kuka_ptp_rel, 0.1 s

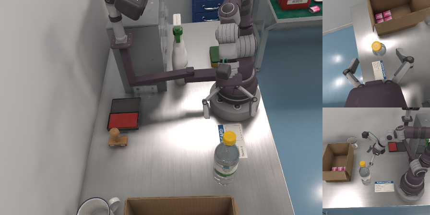R joints -6 -19 -28 126 -6 36 162, 249 -69 248, 60 0 -80, 0 -100 0, 92. Camera 642 -166 780, -63 -9 -77, -2 99 -11

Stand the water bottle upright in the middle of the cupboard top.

PTP_REL {A1 -0.58, A2 2.65, A3 -1.07, A4 0.50, A5 -1.22, A6 -2.98, A7 0.25}
GRIP(58.0)
